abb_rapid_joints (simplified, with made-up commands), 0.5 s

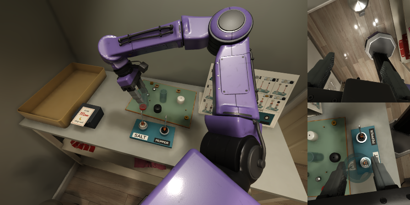R joints 137 43 42 103 -14 -123 50, 427 -285 269, -35 -24 -91, -54 84 -1, 48. L joints 170 -17 -49 100 51 -104 -17, 364 435 457, 0 0 -100, 0 -100 0, 94. Torso joints 830. Base. Head -43 50. Camera 107 -52 682, 47 -45 -76, -69 -73 0
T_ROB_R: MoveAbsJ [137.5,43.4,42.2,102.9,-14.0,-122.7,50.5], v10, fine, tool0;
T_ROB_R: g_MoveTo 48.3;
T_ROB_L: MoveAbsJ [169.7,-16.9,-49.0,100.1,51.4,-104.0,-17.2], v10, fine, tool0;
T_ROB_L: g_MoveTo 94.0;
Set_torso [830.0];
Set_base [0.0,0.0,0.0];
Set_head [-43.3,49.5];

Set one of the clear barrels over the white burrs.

T_ROB_R: MoveAbsJ [134.3,41.2,43.5,102.6,-15.9,-119.1,49.6], v50, fine, tool0;
T_ROB_R: g_MoveTo 36.2;
T_ROB_L: MoveAbsJ [169.7,-16.8,-49.1,100.0,51.4,-104.0,-17.2], v10, fine, tool0;
Set_base [-0.1,0.0,0.0];
